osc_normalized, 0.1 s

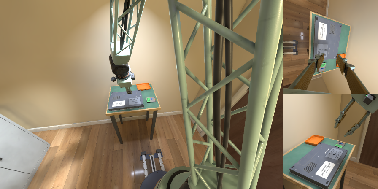R 694 211 248, 51 -10 -85, 86 -2 51, 60. Camera 63 198 738, 73 -10 -67, -14 -99 0

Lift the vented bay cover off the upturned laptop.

[0.014, -0.010, -0.001, 0.069, 0.016, -0.108, 0.31]
